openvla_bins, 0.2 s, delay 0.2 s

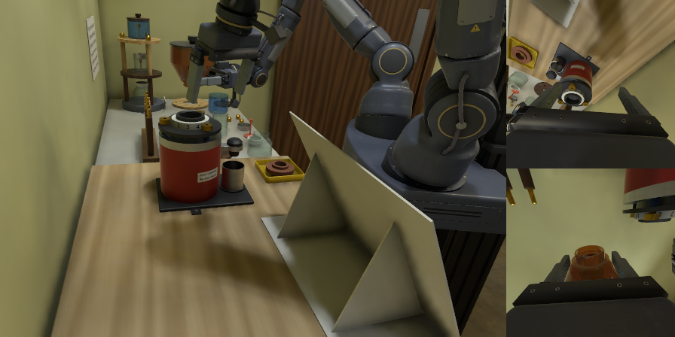R -170 -252 1002, -78 21 -58, 62 37 -69, 79. L -67 -146 677, -28 77 58, -68 27 -68, 110. Base. Camera 470, 7 -90 -42

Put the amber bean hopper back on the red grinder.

132 141 100 129 117 122 180 128 129 127 128 128 128 255 128 128 128
